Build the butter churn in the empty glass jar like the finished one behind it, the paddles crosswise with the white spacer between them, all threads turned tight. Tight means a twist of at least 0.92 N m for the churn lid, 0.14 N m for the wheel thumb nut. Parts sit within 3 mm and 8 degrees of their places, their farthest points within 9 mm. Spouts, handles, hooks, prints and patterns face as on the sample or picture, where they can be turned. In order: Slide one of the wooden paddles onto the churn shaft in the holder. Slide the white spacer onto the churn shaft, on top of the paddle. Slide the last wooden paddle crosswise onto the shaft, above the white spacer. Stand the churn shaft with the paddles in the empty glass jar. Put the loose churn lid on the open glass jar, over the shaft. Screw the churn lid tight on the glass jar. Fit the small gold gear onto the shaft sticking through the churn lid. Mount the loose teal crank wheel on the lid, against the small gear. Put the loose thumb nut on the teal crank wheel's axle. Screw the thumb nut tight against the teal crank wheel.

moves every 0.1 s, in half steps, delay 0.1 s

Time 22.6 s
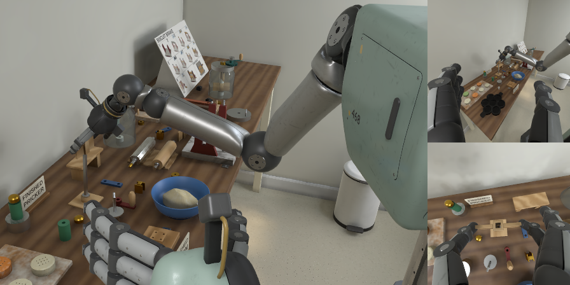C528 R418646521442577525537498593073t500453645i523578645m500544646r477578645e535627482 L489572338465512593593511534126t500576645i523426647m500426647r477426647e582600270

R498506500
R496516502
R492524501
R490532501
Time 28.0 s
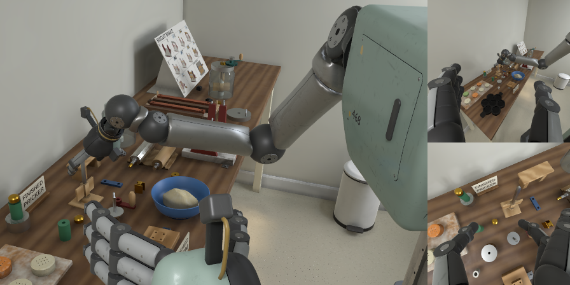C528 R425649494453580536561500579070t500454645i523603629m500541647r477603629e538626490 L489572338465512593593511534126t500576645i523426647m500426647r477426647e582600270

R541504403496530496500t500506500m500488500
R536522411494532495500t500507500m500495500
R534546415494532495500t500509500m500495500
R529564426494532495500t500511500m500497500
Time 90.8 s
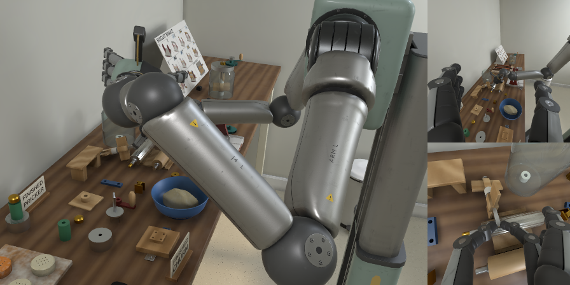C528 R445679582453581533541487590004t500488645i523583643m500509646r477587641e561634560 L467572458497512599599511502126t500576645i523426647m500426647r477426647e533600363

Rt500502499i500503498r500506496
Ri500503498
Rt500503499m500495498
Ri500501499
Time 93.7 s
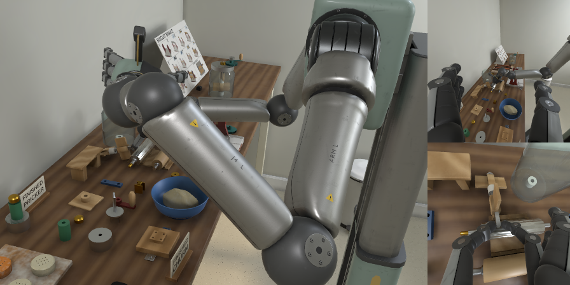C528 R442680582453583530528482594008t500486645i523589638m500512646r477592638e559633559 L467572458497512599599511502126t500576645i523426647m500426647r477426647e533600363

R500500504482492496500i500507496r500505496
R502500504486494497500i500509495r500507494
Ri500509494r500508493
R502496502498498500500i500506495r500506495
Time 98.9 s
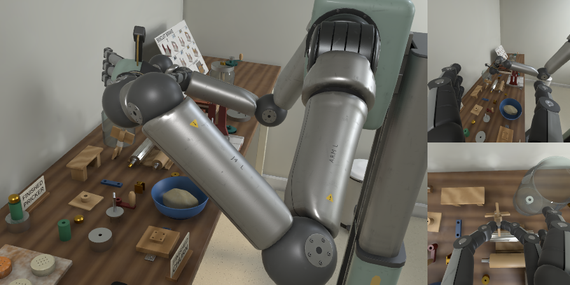C528 R435658584450586514522497597004t500488644i523582643m500510646r477581643e549630553 L467572458497512599599511502126t500576645i523426647m500426647r477426647e533600363

R494470501498502504500i500501500r500501500
R494472503t500504499
R498476504
R500482502500500502500m500493497r500501500
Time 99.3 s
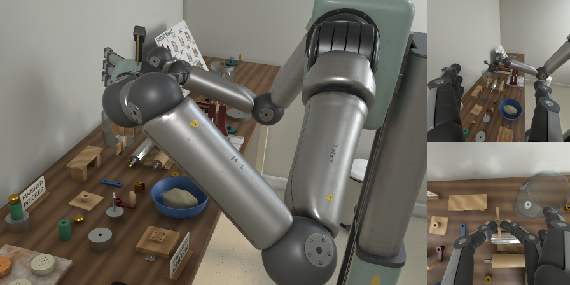C528 R433652584448584513523499597004t500488644i523583643m500510646r477582643e546629552 L467572458497512599599511502126t500576645i523426647m500426647r477426647e533600363

R502488502i500501500
Ri500502499m500495498r500502499
R504496500t500503498i500503498r500502498
Rt500503499i500504498r500504498
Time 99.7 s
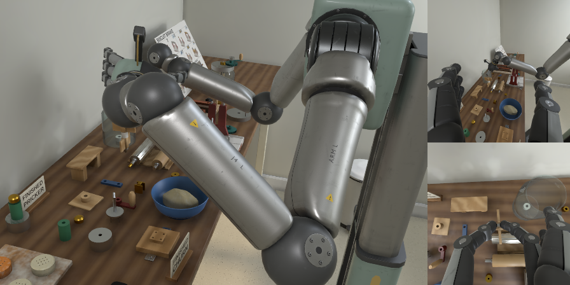C528 R432650584447584513523499597004t500488645i523583643m500510646r477584643e546629553 L467572458497512599599511502126t500576645i523426647m500426647r477426647e533600363

Ri500505497m500496498r500505497
Rm500495498
hold
hold
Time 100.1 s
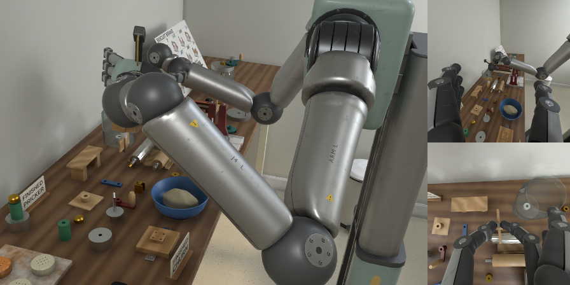C528 R433649584447584513523499597005t500488645i523588640m500510646r477588640e546629553 L467572458497512599599511502126t500576645i523426647m500426647r477426647e533600363

hold
R502474502498502500500
R502450502498504498500
R504432502498506498500
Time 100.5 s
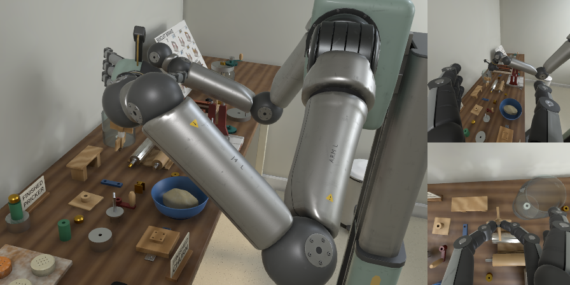C528 R433648584447584513524500597005t500488645i523589639m500510646r477589639e545628553 L467572458497512599599511502126t500576645i523426647m500426647r477426647e533600363

R504426500498506498500r500501499
R502422502500506496500i500501499
R502422500500506496500
R504422502498506496500
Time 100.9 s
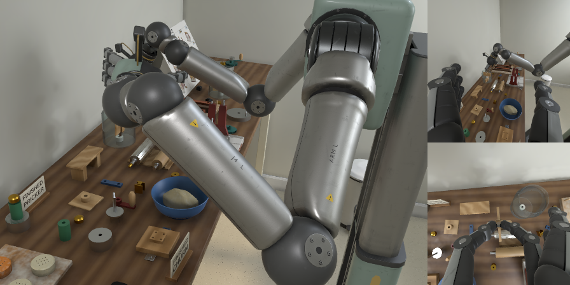C528 R432634584449585514528500596005t500488645i523589639m500510646r477589639e540624559 L467572458497512599599511502126t500576645i523426647m500426647r477426647e533600363

R504424504498506496500
R498432518498506498500e460468514
R493448533498506498500e463468511
R488470547498506496500
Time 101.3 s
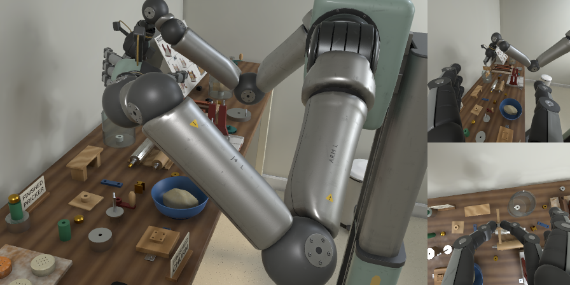C528 R432616586453587516533500594005t500488645i523590638m500510646r477590638e532618564 L467572458497512599599511502126t500576645i523426647m500426647r477426647e533600363

R485488555498506498500
R487498557500504498500i500501500m500496499r500501499
R486500559500504498500
R486498559500504498500
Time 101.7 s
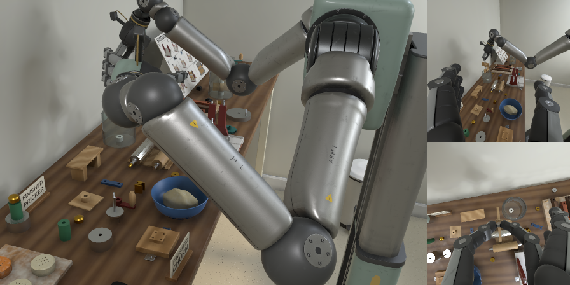C528 R428613597456588517536500593005t500488645i523590638m500510646r477590638e527612568 L467572458497512599599511502126t500576645i523426647m500426647r477426647e533600363

R486498559500504500500r500501500
R487498557500504500500t500502499i500501499m500497498r500502499
R487500555500504498500i500503498m500497499r500503498
R492500545500504498500t500501499i500504497m500498499r500504498
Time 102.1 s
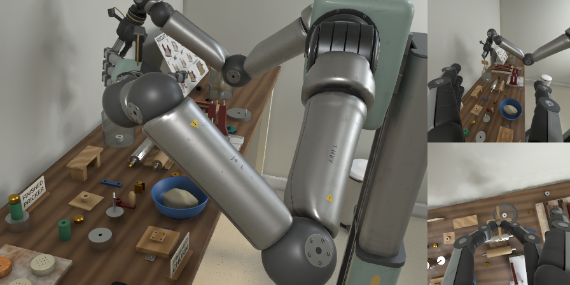C528 R425613608457589518539500592005t500488645i523591638m500510647r477591637e523606571 L467572458497512599599511502126t500576645i523426647m500426647r477426647e533600363

R495498532500504500500t500502499i500504497m500496499r500504498
R498496518i500502499m500495498r500501499
R501496510t500504499i500499501m500494498r500500499
Ri500497502r500499500
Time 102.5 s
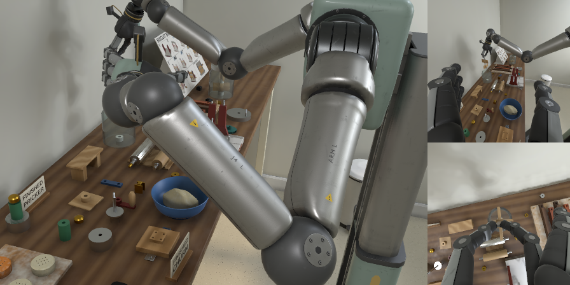C528 R422613616459589519541500591005t500488645i523595635m500511647r477596635e521602574 L467572458497512599599511502126t500576645i523426647m500426647r477426647e533600363

Ri500499500r500496503
Rt500503499i500499500m500495498r500496503
Rt500502499i500499501m500496498r500497502
Ri500500501r500501500
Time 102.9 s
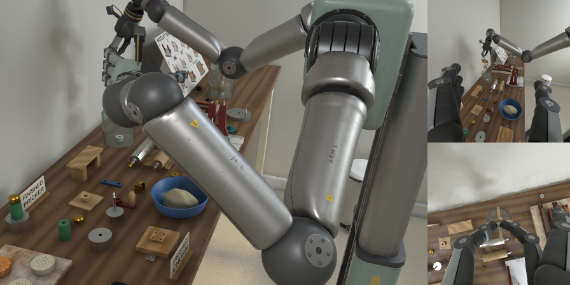C528 R422613617459589519541500591004t500488645i523593636m500510647r477593637e520602574 L467572458497512599599511502126t500576645i523426647m500426647r477426647e533600363

Rt500501499i500501499m500497499r500503498
R504498500i500502498m500498499r500504497
Rt500502499i500505496m500496499r500504496
Rt500503499i500506495m500495498r500505496
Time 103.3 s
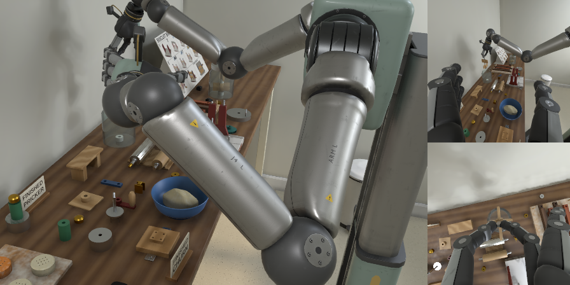C528 R422613617459589519541500591005t500487645i523592638m500511647r477593637e521602574 L467572458497512599599511502126t500576645i523426647m500426647r477426647e533600363

R504498500t500504498i500505496m500493497r500505496
Ri500500499r500503498
Rt500504499i500496503m500494498r500501499
R504508500t500504499i500494504
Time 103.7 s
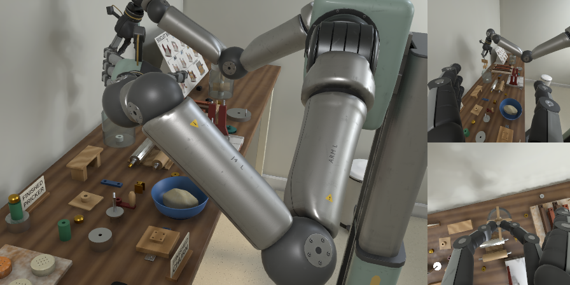C528 R422613617459589519541500591004t500488645i523597634m500510646r477594636e521602574 L467572458497512599599511502126t500576645i523426647m500426647r477426647e533600363

R502524498502500498500t500505498i500493504m500492497r500499501
R500536496504500498500t500505498i500494504m500493497r500496502
R500542498504500498500t500504499i500495503m500494498r500496503
R500542498t500503499i500499501m500495498r500498501
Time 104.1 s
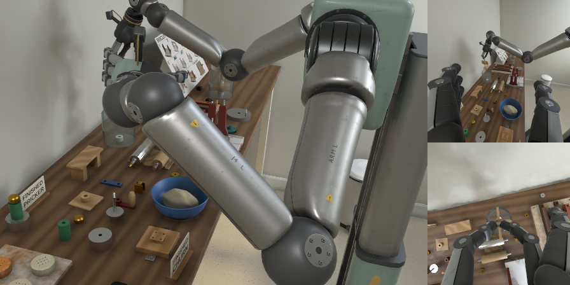C528 R422618616460589520541498591004t500488645i523589639m500510647r477594636e522604574 L467572458497512599599511502126t500576645i523426647m500426647r477426647e533600363

R502534500i500501499m500496498r500498501
R504526500t500502499i500504498r500501499
R504518500i500505497m500497499r500502498
R504512500t500501500i500506496r500504497
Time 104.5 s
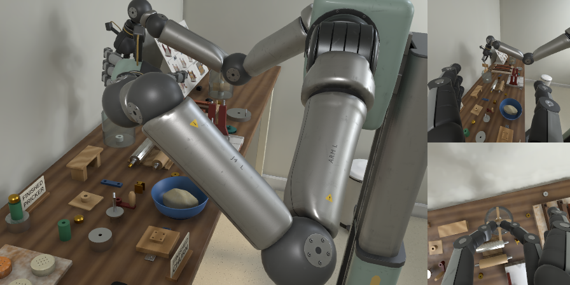C528 R422626616460589521541497591004t500488645i523588640m500510647r477590638e524607572 L467572458497512599599511502126t500576645i523426647m500426647r477426647e533600363

R504504500t500502499r500504497
Rm500496498
hold
Ri500501499m500497499
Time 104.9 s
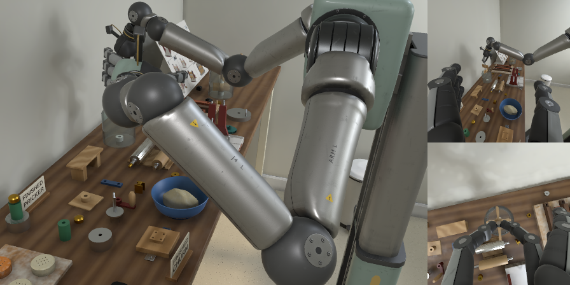C528 R422628616460589521541497591005t500488645i523595636m500510647r477595635e524607572 L467572458497512599599511502126t500576645i523426647m500426647r477426647e533600363

R504506502i500501499m500497499r500501499
R504522502502500500500t500503499i500500501m500495498r500500501
R504536502i500498502r500498502
R502542502i500497502r500497503
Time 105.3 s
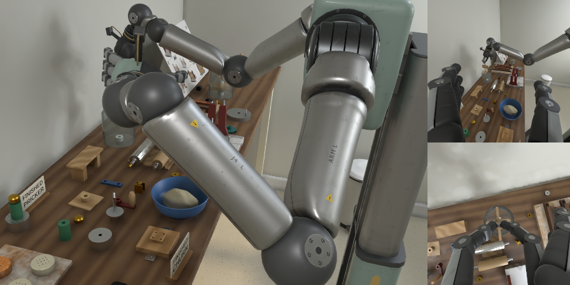C528 R422631616460589522541496591005t500488645i523596635m500510647r477596635e525608572 L467572458497512599599511502126t500576645i523426647m500426647r477426647e533600363

R502542502i500498501r500498501
R504534502
R504524500i500498501r500502498
R504518500
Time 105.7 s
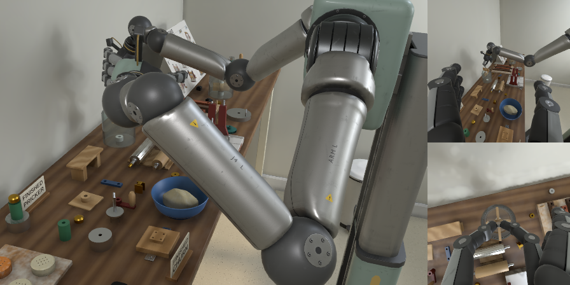C528 R422639616460589522541496591005t500488645i523593637m500510647r477593637e526610571 L467572458497512599599511502126t500576645i523426647m500426647r477426647e533600363

R504510500
R504504500
hold
hold
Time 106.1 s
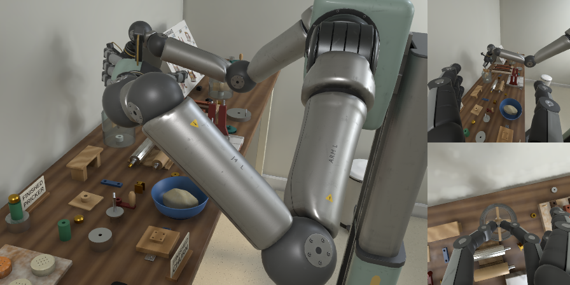C528 R422643616460589522541496591005t500488645i523591638m500510647r477591638e527611570 L467572458497512599599511502126t500576645i523426647m500426647r477426647e533600363

R504488500
R504476500
R502470502
R502472502
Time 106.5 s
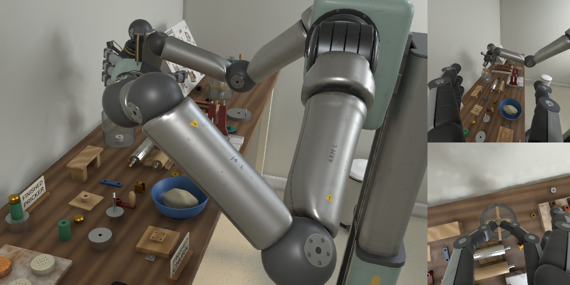C528 R422642616460589522541496591005t500488645i523591638m500510647r477592638e527611570 L467572458497512599599511502126t500576645i523426647m500426647r477426647e533600363

R504482502
hold
hold
R502508500
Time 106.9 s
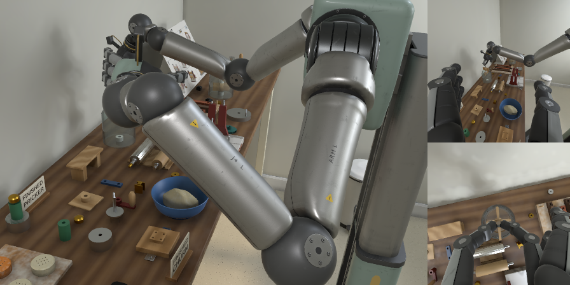C528 R422637617460589522541496591005t500488645i523591638m500510647r477592638e526610571 L467572458497512599599511502126t500576645i523426647m500426647r477426647e533600363

R502520498
R504528498
R504530500
R504532500
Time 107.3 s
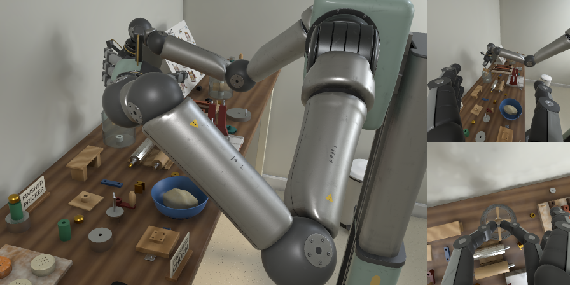C528 R422641616460589522541496591005t500488645i523591638m500510647r477592638e527611570 L467572458497512599599511502126t500576645i523426647m500426647r477426647e533600363

R504532498
R504528498
R502518500
R502508500
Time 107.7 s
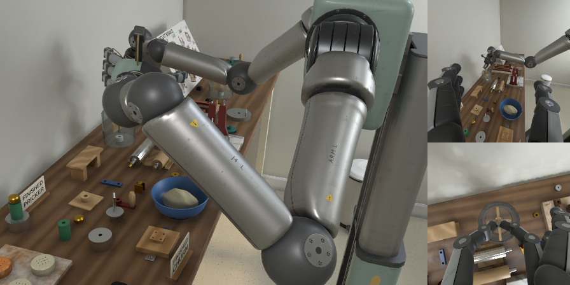C528 R422648616460589522541496591005t500488645i523591638m500510647r477592638e528612569 L467572458497512599599511502126t500576645i523426647m500426647r477426647e533600363

hold
hold
hold
R504500500
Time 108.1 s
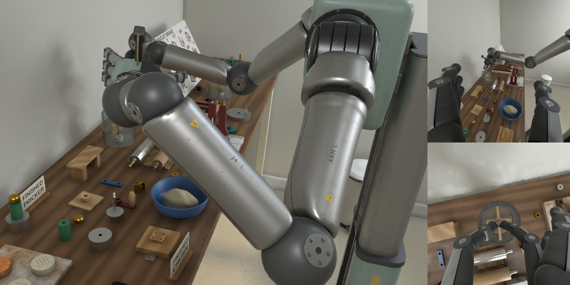C528 R422650616460589522541496591005t500488645i523591638m500510647r477592638e528613569 L467572458497512599599511502126t500576645i523426647m500426647r477426647e533600363

R506506501
R506508501
R504510500e501500506
R504510500
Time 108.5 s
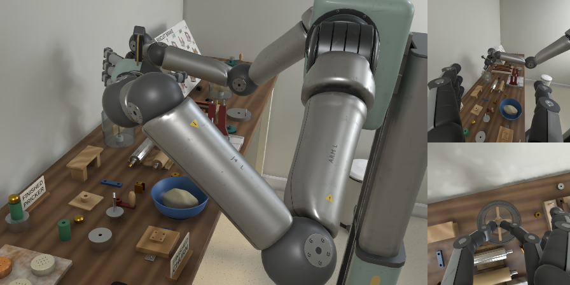C528 R422652616460589522541496591005t500488645i523591638m500510647r477592638e528613568 L467572458497512599599511502126t500576645i523426647m500426647r477426647e533600363

R504510502
R502504500
hold
hold
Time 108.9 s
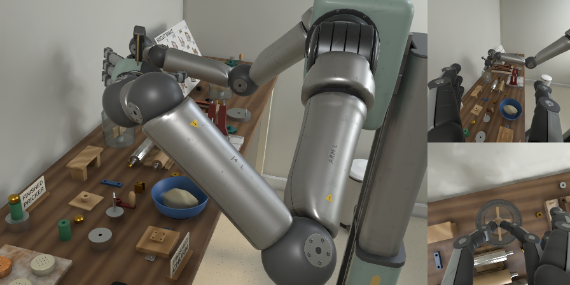C528 R422654616460589522541496591005t500488645i523591638m500510647r477592638e529613569 L467572458497512599599511502126t500576645i523426647m500426647r477426647e533600363

hold
R504502500
R504508500
R504512502
R504510502
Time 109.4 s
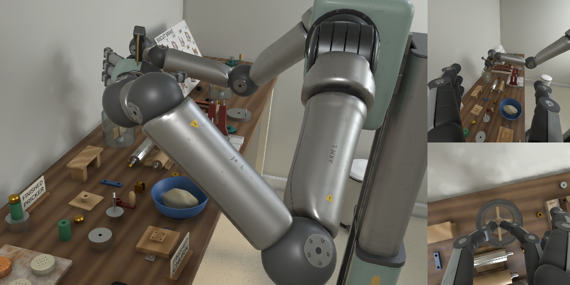C528 R422655616460589522541496591005t500488645i523591638m500510647r477592638e529614569 L467572458497512599599511502126t500576645i523426647m500426647r477426647e533600363

hold
R504504500t500503499i500499501m500494498r500504497
Rt500504499i500498501
Ri500498502r500503498
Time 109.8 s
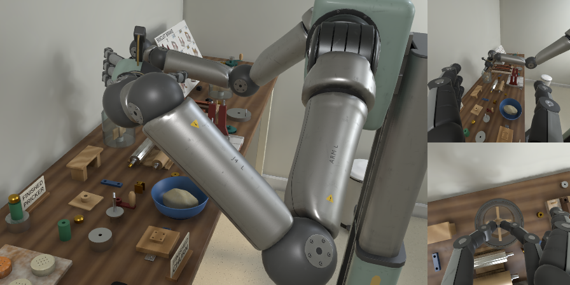C528 R422656616460589522541496591004t500488645i523590638m500510646r477592638e529614569 L467572458497512599599511502126t500576645i523426647m500426647r477426647e533600363

Rt500503499m500495498r500502499
Rt500501500i500501500m500498500r500500501
Rt500499500i500501499m500501500
hold
Rt500498500m500501500
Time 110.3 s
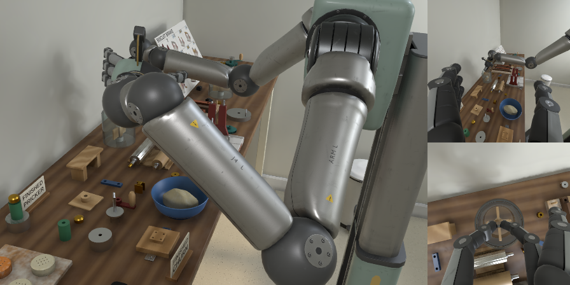C528 R422656616460589522541496591005t500488645i523590639m500510647r477593637e529614569 L467572458497512599599511502126t500576645i523426647m500426647r477426647e533600363

R502500500m500501500
Rt500496500m500503500
Rt500493500i500504497m500507500r500504497
Rt500491500i500508495m500510500r500506495
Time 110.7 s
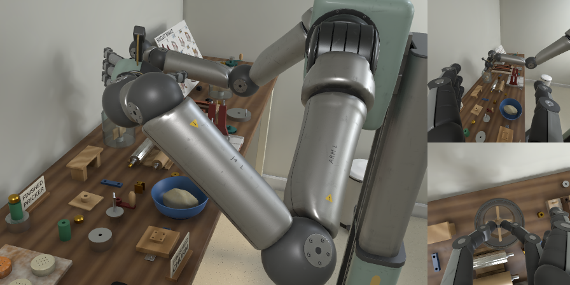C528 R422657616460589522541496591009t500486645i523591638m500512647r477591639e529614569 L467572458497512599599511502126t500576645i523426647m500426647r477426647e533600363

Ri500509493r500508493
Ri500508494r500508494
Ri500505496r500508494
Rr500505496
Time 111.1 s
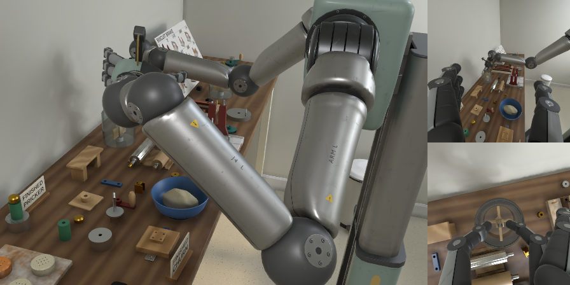C528 R422657616460589522541496591026t500478645i523599632m500521647r477594636e529614569 L467572458497512599599511502126t500576645i523426647m500426647r477426647e533600363

Ri500501499r500504497
Rr500504497
hold
R504492502i500502498
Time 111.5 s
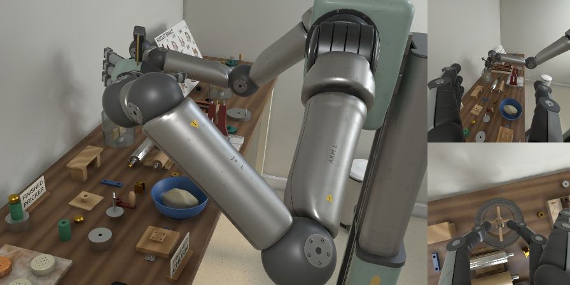C528 R422657616460589522541496591027t500477645i523602630m500522647r477600631e529614569 L467572458497512599599511502126t500576645i523426647m500426647r477426647e533600363

R504454502
R502416500
R502396500
R504404500
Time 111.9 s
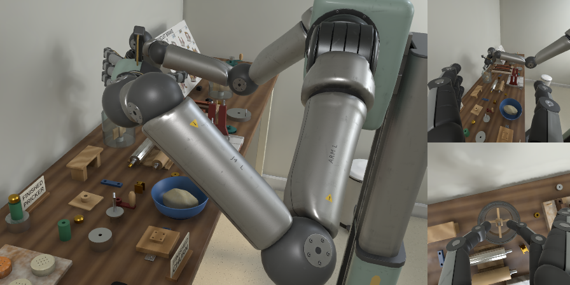C528 R422647616460589522541496591027t500477645i523600631m500522647r477602629e528613570 L467572458497512599599511502126t500576645i523426647m500426647r477426647e533600363

R504438500
hold
R502498502
hold
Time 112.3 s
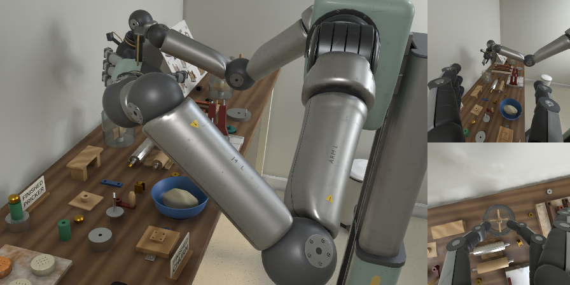C528 R422634615460589522541496591027t500477645i523600631m500522647r477603629e526610571 L467572458497512599599511502126t500576645i523426647m500426647r477426647e533600363

hold
hold
B501498496
B502492483
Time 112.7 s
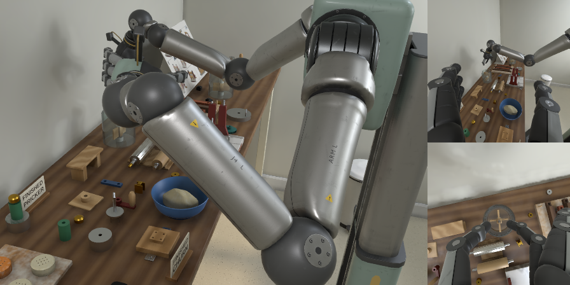C528 R422634616460589522541496591027t500477645i523600631m500522647r477603629e526610571 L467572458497512599599511502126t500576645i523426647m500426647r477426647e533600363

B503483467
B504476452
B504470441
B504467435
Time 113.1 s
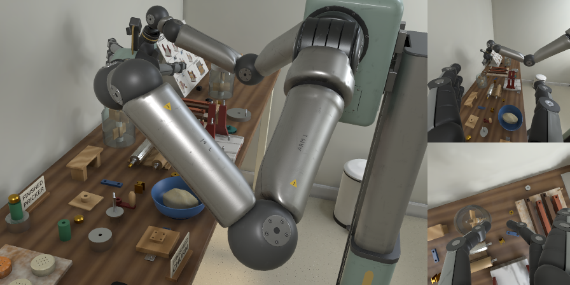C528 R439634642463589527552495585027t500477645i523600631m500522647r477603629e534609583 L465572479508512599599511490126t500576645i523426647m500426647r477426647e522600375

B505468436
B505470439
B503477452
B502484466
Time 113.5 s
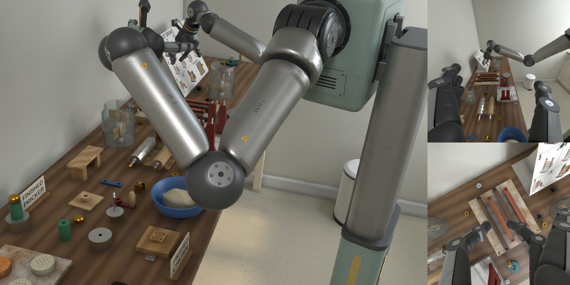C528 R474635682468589533567496574027t500477645i523600631m500522647r477603629e557610606 L470572518527512595595511472126t500576645i523426647m500426647r477426647e504600404

B501492482
hold
hold
hold
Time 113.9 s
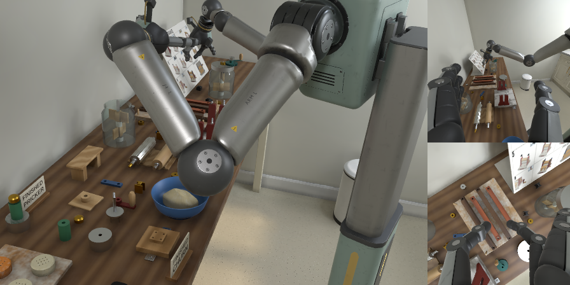C528 R484634690470589534570496571027t500477645i523600631m500522647r477603629e566610612 L472572526532512594594511467126t500576645i523426647m500426647r477426647e500600414

hold
hold
hold
hold
